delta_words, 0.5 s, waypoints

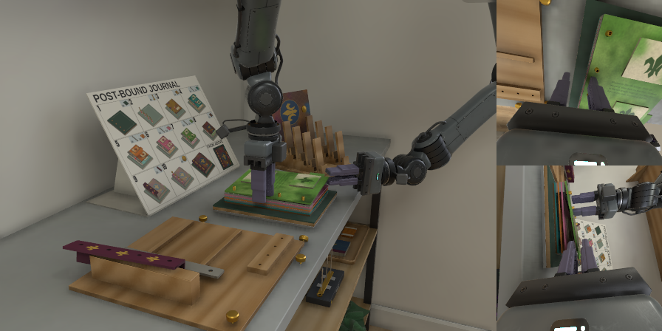R 196 338 1006, -96 -1 -28, 3 -100 -7, 13. L 30 340 902, 0 100 0, 41 0 91, 36. Base. Camera 1220, 0 29 96, 100 1 0

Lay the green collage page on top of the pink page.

R right 15 away 4 tipaway 0 close 1 L down 3 B500500500
